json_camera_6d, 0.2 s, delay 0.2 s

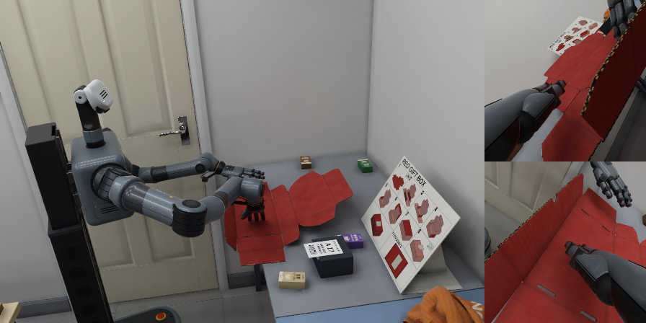R 44 269 1679, 9 98 16, 5 -17 98, 28, tips 58 103 74, 33 143 96, 6 153 101, -22 144 97. L 16 123 2014, 54 76 36, -79 31 54, 28, tips 58 -103 74, 33 -143 96, 6 -153 101, -22 -144 97. Base. Camera 1770, -8 -90 -43
{"right": {"position": [0.044, 0.269, 1.679], "rotation": [-0.995, 0.076, 0.067, 0.054, -0.167, 0.984], "gripper": 0.028, "thumb": [0.058, 0.103, 0.074], "index": [0.033, 0.143, 0.096], "middle": [0.006, 0.153, 0.101], "ring": [-0.022, 0.144, 0.097]}, "left": {"position": [0.016, 0.123, 2.014], "rotation": [-0.296, 0.572, -0.765, -0.785, 0.311, 0.535], "gripper": 0.028, "thumb": [0.058, -0.103, 0.074], "index": [0.033, -0.143, 0.096], "middle": [0.006, -0.153, 0.101], "ring": [-0.022, -0.144, 0.097]}, "base": [0.000, 0.000, 0.000]}

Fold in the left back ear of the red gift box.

{"right": {"position": [0.041, 0.282, 1.678], "rotation": [-0.997, 0.059, 0.041, 0.036, -0.093, 0.995], "gripper": 0.013, "thumb": [0.057, 0.103, 0.074], "index": [0.033, 0.143, 0.096], "middle": [0.006, 0.136, 0.116], "ring": [-0.022, 0.144, 0.097]}, "left": {"position": [0.083, 0.126, 2.067], "rotation": [-0.414, 0.452, -0.790, -0.867, 0.067, 0.493], "gripper": 0.028, "thumb": [0.058, -0.103, 0.074], "index": [0.033, -0.143, 0.096], "middle": [0.006, -0.152, 0.102], "ring": [-0.022, -0.145, 0.097]}, "base": [0.000, 0.000, -0.001]}
